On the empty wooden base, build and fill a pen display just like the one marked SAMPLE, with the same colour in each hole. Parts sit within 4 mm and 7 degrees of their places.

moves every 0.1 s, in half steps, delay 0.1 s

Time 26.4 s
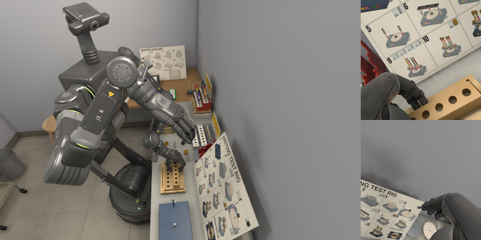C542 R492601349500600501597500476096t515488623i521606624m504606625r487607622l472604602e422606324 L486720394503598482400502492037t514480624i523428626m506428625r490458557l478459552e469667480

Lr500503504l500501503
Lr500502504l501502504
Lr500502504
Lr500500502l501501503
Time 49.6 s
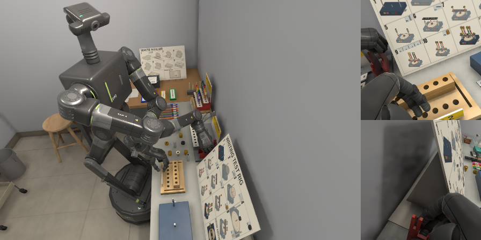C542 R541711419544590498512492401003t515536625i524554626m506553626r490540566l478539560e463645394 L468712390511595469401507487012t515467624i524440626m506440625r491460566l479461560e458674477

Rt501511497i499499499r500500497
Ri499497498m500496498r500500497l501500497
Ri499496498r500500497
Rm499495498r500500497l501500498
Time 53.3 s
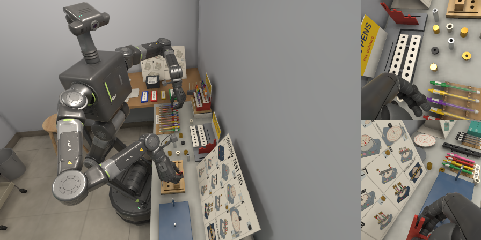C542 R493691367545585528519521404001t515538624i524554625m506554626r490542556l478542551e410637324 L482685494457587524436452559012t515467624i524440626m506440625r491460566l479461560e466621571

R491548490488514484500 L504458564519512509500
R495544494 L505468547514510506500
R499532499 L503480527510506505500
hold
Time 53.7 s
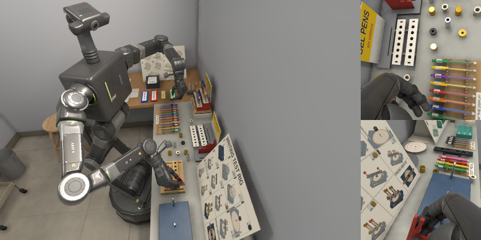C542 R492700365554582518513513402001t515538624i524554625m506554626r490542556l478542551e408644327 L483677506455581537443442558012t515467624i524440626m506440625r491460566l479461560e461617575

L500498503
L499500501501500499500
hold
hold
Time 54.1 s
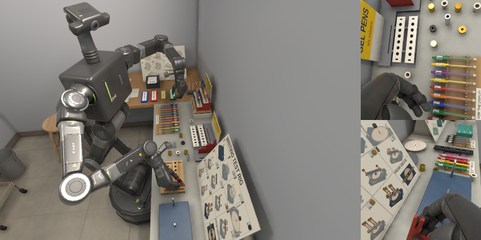C542 R492701365554582518513513402001t515538624i524554625m506554626r490542556l478542551e408645327 L483676507455580538444441558012t515467624i524440626m506440625r491460566l479461560e461616575

R499502499503500500500 L499498499
R500506497506500500500
R500512497
R499514499 L500498500
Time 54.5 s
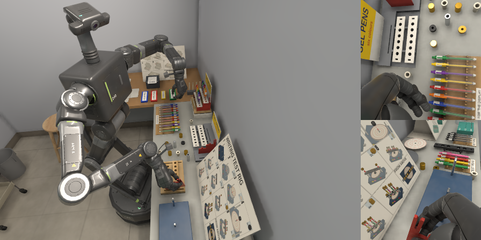C542 R492702365554582520513516402001t515538624i524554625m506554626r490542556l478542551e408645327 L483676507455580538444441557012t515467624i524440626m506440625r491460566l479461560e461616575

R497512497
R499506493
R500502492
R499502493497500500500
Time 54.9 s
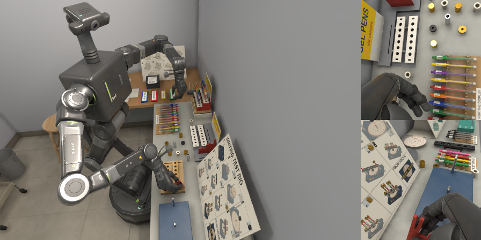C542 R492705364554582520513516402001t515538624i524555625m506554626r490542556l478542551e407645327 L483676507455580538444441558012t515467624i524440626m506440625r491460566l479461560e461616575

R497500506486502499500e518508508
R495500521475504499500
R491498532469506499500
R489498532470508497500
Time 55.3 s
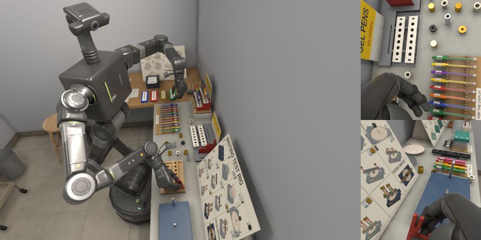C542 R491705365555583509511504401001t516538624i524555625m506553626r490542556l478542551e410647329 L483676507455580538444441557012t515467624i524440626m506440625r491460566l479461560e461616575

R492498521480504496500
hold
hold
hold
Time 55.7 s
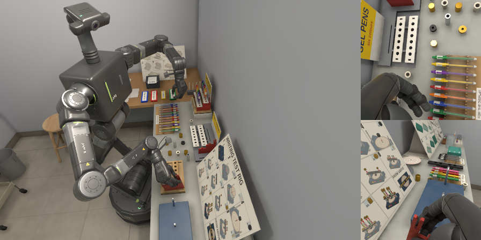C542 R490705369557582498509492401001t515538624i524555625m506553626r490542556l478542551e415653334 L483676507455580538444441558012t515467624i524440626m506440625r491460566l479461560e461616575

hold
hold
R499500499
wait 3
R497500500500500506500
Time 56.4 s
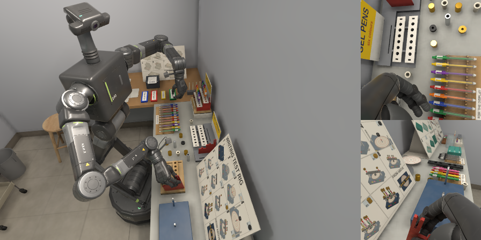C542 R490705368557582498509492401001t515538624i524555625m506553626r490542556l478542551e415653334 L483676507455580538444441558012t515467624i524440626m506440625r491460566l479461560e461616575

R496504501498500513500
R504508502498500518500
R513512502499500523500
R515512502499500523500
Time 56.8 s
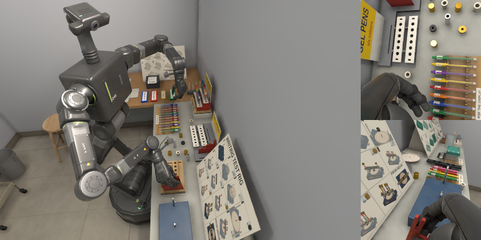C542 R490706368550586497509492401001t515538624i524555625m506553626r490542556l478542551e417653334 L483676507455580538444441558012t515467624i524440626m506440625r491460566l479461560e461616575

R514512501499500520500e531496513
R508506500
R503502500
R500500500500500497500
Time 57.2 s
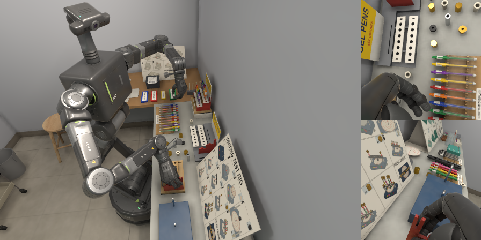C542 R492709369539592497510492401001t515538624i524555625m506553626r490542556l478542551e422652337 L483676507455580538444441558012t515467624i524440626m506440625r491460566l479461560e461616575

R499498499
hold
Rt499508497m500495497r500501500
hold
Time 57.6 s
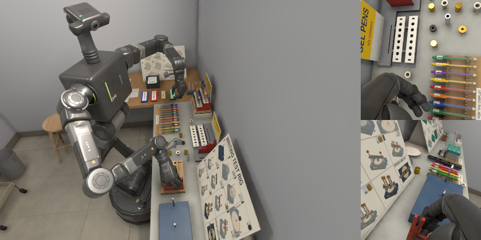C542 R492709369540592497510492401001t515538624i524555625m506553626r490542556l478542551e422653337 L483676507455580538444441558012t515467624i524440626m506440625r491460566l479461560e461616575

R500504500
R500510500
hold
Rt500507498i499498499m499497498
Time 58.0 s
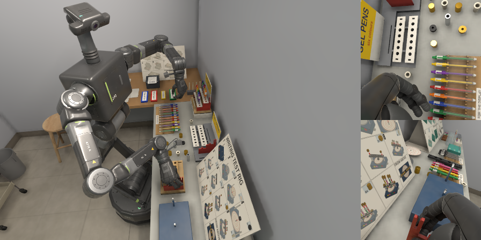C542 R493710369540592497510492401001t515538624i524554625m507553625r490543556l478542551e422653337 L483676507455580538444441558012t515467624i524440626m506440625r491460566l479461560e461616575

Rt500502500i500499500m500499500
Rt500499500i500501500m500501500
Rt500499500i500501500
Rt500498500i500502500m500502500
Rt500498500i500503500m500503500
R500498500t500496500i500504500m500504500
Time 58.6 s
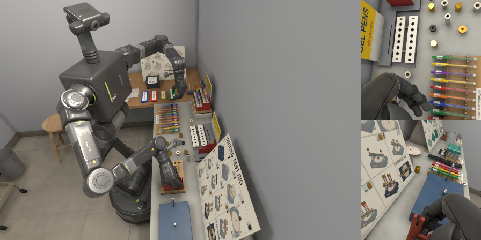C542 R493711369540592497510492401005t515536624i524556625m507555625r490543556l478542551e422653337 L483676507455580538444441558012t515467624i524440626m506440625r491460566l479461560e461616575

Rt500498500m500505500r500498503l501498502
Ri500502500r500497504l500499503
Ri500501500r500498507l501498505
Ri500501500l500499504
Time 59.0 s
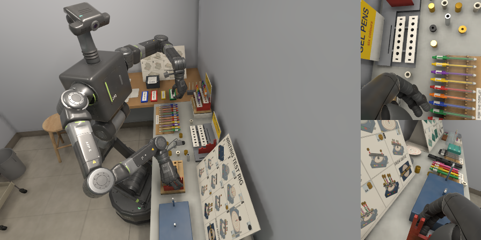C542 R493711369540592497510492401012t515533624i524560625m507560625r490541559l478541553e422653337 L483676507455580538444441558012t515467624i524440626m506440625r491460566l479461560e461616575

Rr500500504
Rl500500502
Rr500500502
Rl500500502
R499496499 L500498497i500499500m500499500
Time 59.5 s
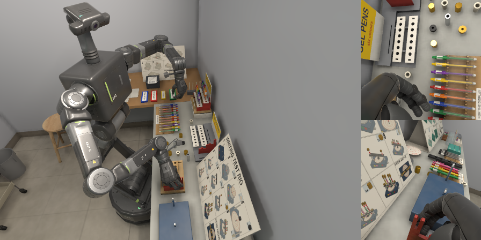C542 R493711369540592497510492401013t515533624i524561625m507561625r490540565l478540558e422653337 L483676507455580538444441558012t515467624i524440626m506440625r491460566l479461560e461616575

R494480500 L511500482496504498500
R492460500l501499501 L523504463493510495500e529498479
R489436497500494503500 L538508441488514492500e544504462
R486418491498488504500 L552510423483518491500
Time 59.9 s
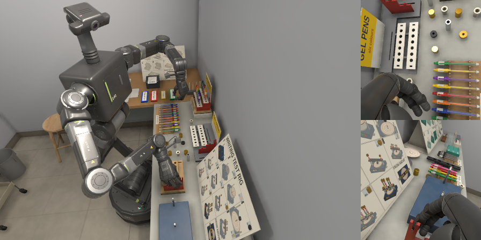C542 R491705369539592497510492401013t515533624i524561625m507561625r490540566l479539560e422652336 L487677502458583538445444562013t515467624i524440626m506439625r491460566l479461560e464617573

R485406487497480506500 L559512414482520489500
R484396485494474508500e481436458 L561512409481522488500
R484390482495470510500 L559512408481524488500
R482390484495470510500 L561512409481522488500
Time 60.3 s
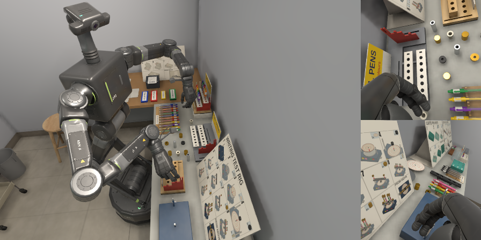C542 R489685366535594500526490404013t515533624i524561625m507561625r490540566l479539560e419642329 L500680484469590532452456576013t515467624i524439626m506439625r491460566l479461560e475620562

R484390485495470510500 L561512409481522488500
R484390485495470510500 L562512411481522488500
R485390484494470508500e464434476 L561514412481522488500e534518436
R485390484494468508500e464434479 L562514411478522488500e529520433
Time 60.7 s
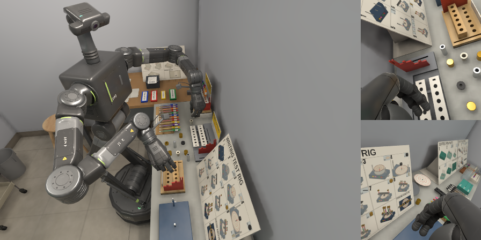C542 R485663363528596503547489412013t515533624i524561625m507561625r490540566l479539560e412628322 L514683465481595524463470588013t515467624i524439626m506439625r491460566l479461560e485625549

R484390485495468510500 L562512411478522488500e527522429
R484390485495470510500 L562514414479522486500e523524427
R484388485495470510500 L564514412479522486500
R485390487495470510500 L562516414481522488500
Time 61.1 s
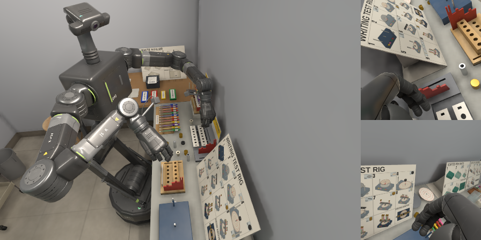C542 R482640359521598505566490425013t515533624i524561625m507561625r490540566l479539560e405616319 L528687446492599512476486596013t515467624i524439626m506439625r491460566l479461560e491629534

R485396489494472508500 L557520421481520488500
R486408488495476507500 L548526434483518491500
R488428492497480506500 L530532459489510494500
R492450497497486506500 L511534485496504496500
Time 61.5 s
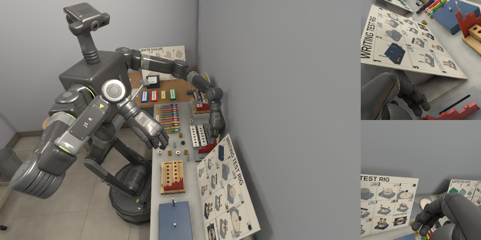C542 R479620356514599505579492440013t515533624i524561625m507561625r490540566l479539560e403609318 L539692430499600501489499599013t515467624i524439626m506439625r491460566l479461560e493635517

R496472501 L501524501
L500508506499500499500
hold
hold
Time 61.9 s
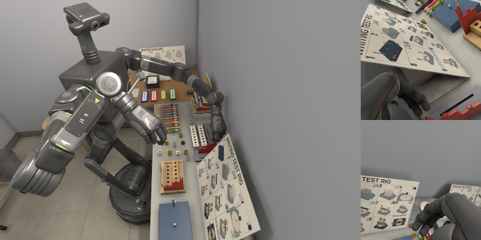C542 R478615356512599504582493443013t515533624i524561625m507561625r490540566l479539560e404607318 L540696429500600500489500599013t515467624i524439626m506439625r491460566l479461560e492638513

hold
R497498503
R497498506
R495496507
hold
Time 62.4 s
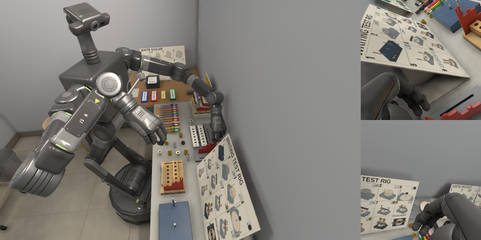C542 R478615356512599505582493443013t515533624i524561625m507561625r490540566l479539560e404607318 L540696429500600500489500599013t515467624i524439626m506439625r491460566l479461560e492638514

hold
hold
L499518501
L497538500
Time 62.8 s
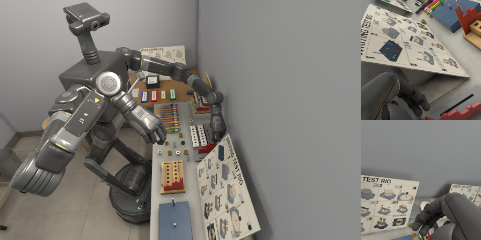C542 R478615356512599505582493443013t515533624i524561625m507561625r490540566l479539560e404607318 L540696429500600500489500599013t515467624i524439626m506439625r491460566l479461560e492638514

L496550501
L499546501
R498498504 L497542503
L497534503
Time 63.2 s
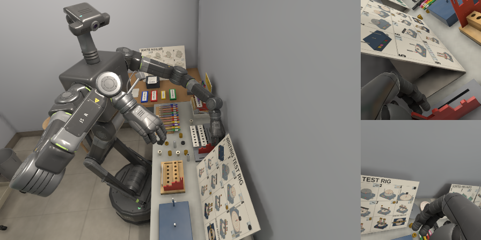C542 R478615356512599505582493443013t515533624i524561625m507561625r490540566l479539560e404607318 L540706429500600500489500599013t515467624i524439626m506439625r491460566l479461560e491643511

L499518501
Le502496496
hold
hold
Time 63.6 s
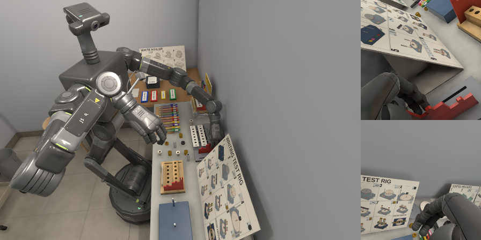C542 R478615356512599505582493443013t515533624i524561625m507561625r490540566l479539560e404607318 L540710428500600500489500599013t515467624i524439626m506439625r491460566l479461560e490645510

Lt500498501i500504500m500503500
Lt500496501i500506500m500505500
Lt500495500i500507499m500505499
Lt500494500i500507500m500506500
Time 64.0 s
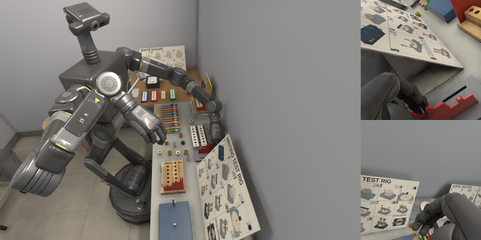C542 R478615356512599505582493443013t515533624i524561625m507561625r490540566l479539560e404607318 L540710428500600500489500599006t515464625i524444626m506443626r491460566l479461560e490644510

Li500504500m500505500
Lt500499499i499501499m500502500
Lt501493498i498504498m500501499r500500499l500500499
L500484503t501487496i499504498m500502498r500500497l500500497
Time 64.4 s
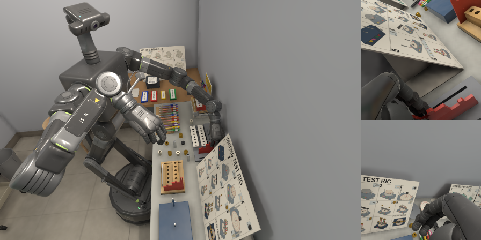C542 R478615356512599505582493443013t515533624i524561625m507561625r490540566l479539560e404607318 L540710428500600500489500599002t514465625i524448626m506447626r491460566l479461560e490644510

L500468503t502486496m500503498
L499460501t502488496i500503498m500502498r500500497l501500497
L497464503r500500497l501499497
L497476503i499502499
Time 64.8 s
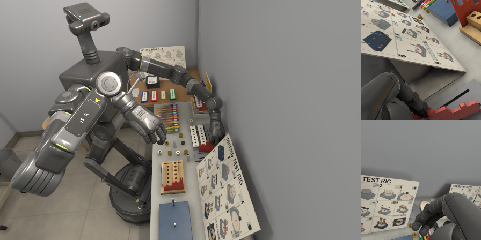C542 R478615356512599505582493443013t515533624i524561625m507561625r490540566l479539560e404607318 L540704428500600500489500599001t514463625i524449626m507446625r491460563l479461556e491642511

Lm499504499r499500497l500500498
L499498501r499500497l500500498
hold
L496496501m500504498r500499498l500499498
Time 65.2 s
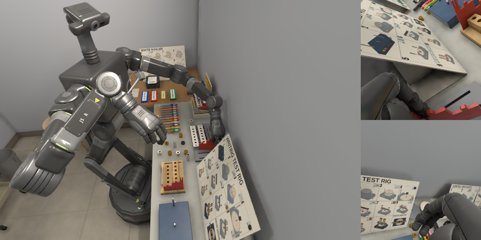C542 R478615356512599505582493443013t515533624i524561625m507561625r490540566l479539560e404607318 L540703429500600500489500599001t514463625i523449626m506446625r490460559l479460553e491641512

L486484499497500500500
L475470496496500498500
L458450492494498497500r500499499l500499499
L445438490493496495500
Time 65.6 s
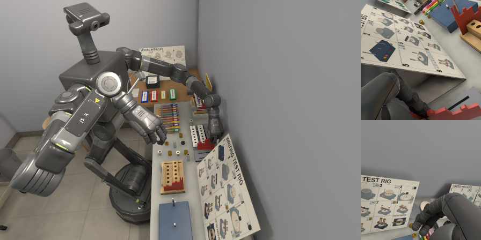C542 R478615356512599505582493443013t515533624i524561625m507561625r490540566l479539560e404607318 L536699427501600498489502599001t514463625i523449626m507446625r490459558l479459552e491641515

L431436487490494495500e502474547
L420442484487494495500r500499499
L410458479486494494500
L405478479486492494500
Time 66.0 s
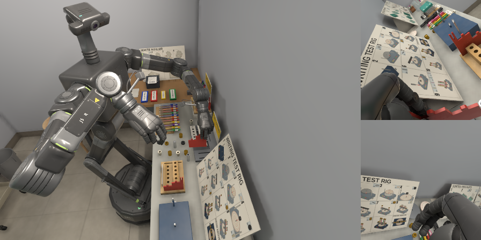C542 R478615356512599505582493443013t515533624i524561625m507561625r490540566l479539560e404607318 L522686424506599491485510598001t514463625i523449626m507446625r490458557l478459551e492636524

L399496478486492494500
L399506478486492494500
L402520476485494492500
L406530477486494491500
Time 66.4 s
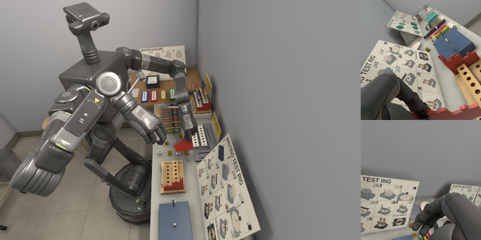C542 R478615356512599505582493443013t515533624i524561625m507561625r490540566l479539560e404607318 L502686418512598482481520596001t514463625i523449626m507446625r490458556l478459551e488641529

L423542484489494494500
L445548490492496497500
L472548496496498498500
L489538499
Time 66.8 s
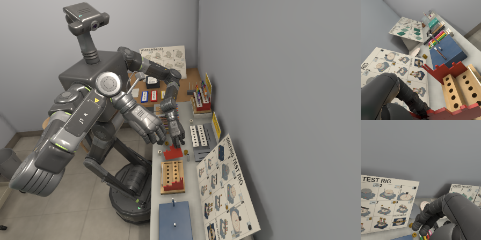C542 R478615356512599505582493443013t515533624i524561625m507561625r490540566l479539560e404607318 L488695414516596475479528594001t514463625i523449626m507446625r490458556l478459551e481656528

L499520501
hold
Lt504488496i500501499m499504498r499499499
L500498503
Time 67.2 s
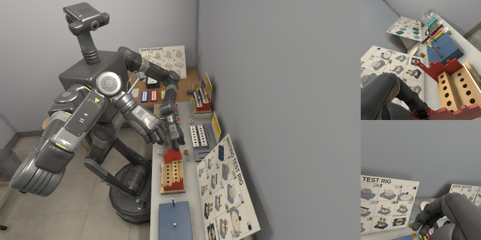C542 R478615356512599505582493443013t515533624i524561625m507561625r490540566l479539560e404607318 L487699414517595475478528594001t514463625i523449626m507446625r490458556l478459551e478660527

L500500503499500499500
L501504504497502497500
L503510506496502496500
L501516504497502497500
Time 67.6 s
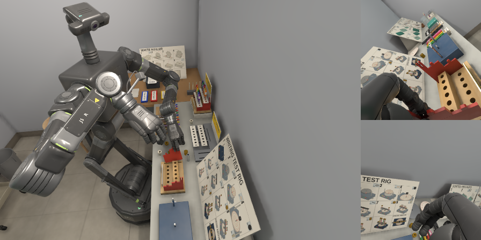C542 R478615356512599505582492443013t515533624i524561625m507561625r490540566l479539560e404607318 L488700414518595474480529593001t514463625i524449626m506446625r490457556l478459551e478660528

L500518503
L500512503
L500506508
L499502511
